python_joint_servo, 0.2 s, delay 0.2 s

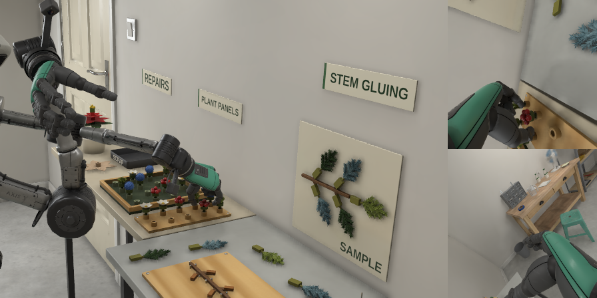R joints 71 6 5 135 -76 -113 67, 358 -451 1224, 73 -58 -35, -65 -75 -10, 96, tips 15 -12 123, 21 106 124, 4 106 125, -13 107 122, -28 104 102. L joints 89 -4 -79 50 27 -78 32, 697 -14 849, 14 51 -85, -96 26 0, 25, tips 15 -19 125, 15 -74 125, 6 -44 74, -10 -40 66, -21 -39 59. Torso joints 178. Base. Camera 271 -1342 1414, 32 90 -28, 94 -33 3
right.servo_j([1.234, 0.110, 0.088, 2.364, -1.319, -1.976, 1.170])
right.gripper.move(0.096)
right.move_thumb(0.015, -0.012, 0.123)
right.move_index(0.021, 0.106, 0.124)
right.move_middle(0.004, 0.106, 0.125)
right.move_ring(-0.013, 0.107, 0.122)
right.move_little(-0.028, 0.104, 0.102)
left.servo_j([1.553, -0.073, -1.381, 0.874, 0.466, -1.359, 0.551])
left.gripper.move(0.025)
left.move_thumb(0.015, -0.019, 0.125)
left.move_index(0.015, -0.074, 0.125)
left.move_middle(0.006, -0.044, 0.074)
left.move_ring(-0.010, -0.040, 0.066)
left.move_little(-0.021, -0.039, 0.059)
torso.move(0.178)
base.move(0.000, 0.000, 0.000)

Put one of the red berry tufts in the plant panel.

left.servo_j([1.556, -0.068, -1.421, 0.869, 0.492, -1.335, 0.574])
left.move_thumb(0.015, -0.018, 0.125)
left.move_middle(0.006, -0.044, 0.073)
